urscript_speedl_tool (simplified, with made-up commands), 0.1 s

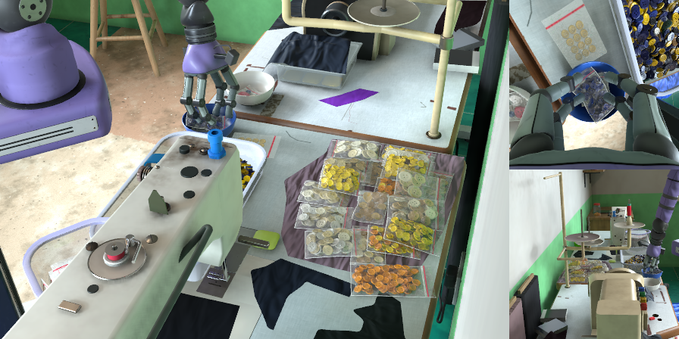R -113 720 1135, 9 97 -25, -66 -13 -74, 31, tips 18 -23 147, 18 23 146, -18 23 147, -18 -23 147. Camera 1532, -3 60 80, 100 5 0

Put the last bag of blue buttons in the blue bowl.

speedl(in_tool([-0.024, 0.019, -0.004, 0.01, 0.01, -0.04]), a=5)
rq_move(193)
set_thumb([0.000, 0.000, 0.000])
set_index([0.000, 0.000, 0.000])
set_middle([0.000, 0.000, 0.000])
set_ring([0.000, 0.000, 0.000])
